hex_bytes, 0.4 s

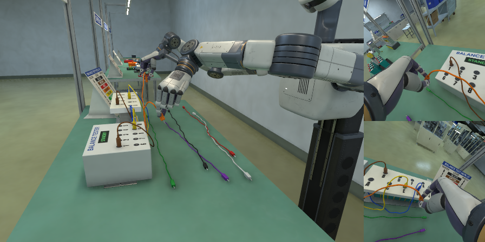R -178 168 1173, -13 98 -16, -99 -12 9, 1, tips 17 35 124, 17 57 125, 6 46 63, -10 43 56, -22 42 51. L -63 206 683, -26 96 -5, 36 15 92, 0, tips 15 -37 124, 16 -59 126, 7 -45 64, -10 -43 57, -22 -42 52. Camera 421, 0 33 95, 100 0 0

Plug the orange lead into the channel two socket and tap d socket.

BB2B3779187CC9FADDFFF800800800800800800800800800800800800800800800C0B72280D7D7C684CBFE68047DC7EE8098277F3800800800800800800800800800
